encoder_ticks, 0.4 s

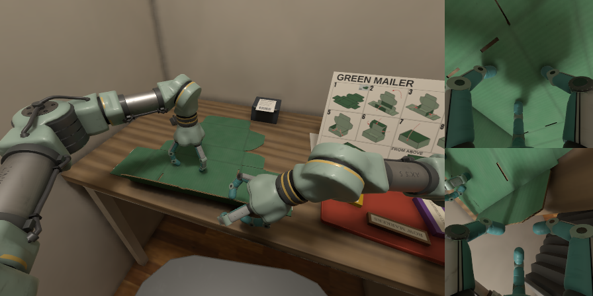R joints 84 35 -80 137 -124 71 66, 359 27 864, 12 65 -75, -92 -22 -33, 49, tips 0 -32 133, 28 16 133, -28 16 133. L joints 94 31 -92 84 -122 110 6, 562 180 817, 0 0 -100, 98 -18 0, 82, tips 0 49 147, 43 -24 147, -42 -26 146. Torso joints 202. Base. Head 8 38. Camera 108 11 1250, 77 11 -62, 14 -99 0
3008,2444,1142,3605,636,2853,2796,49,0,-32,133,28,16,133,-28,16,133,3120,2406,1002,3001,658,3303,2119,82,0,49,147,43,-24,147,-42,-26,146,202,0,0,2048,2143,2486

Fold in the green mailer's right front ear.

3023,2473,1137,3557,718,2818,2706,49,0,-32,133,29,16,133,-28,16,133,3100,2413,1002,3013,649,3284,2134,82,0,49,147,40,-26,148,-41,-27,148,202,0,0,2048,2144,2486
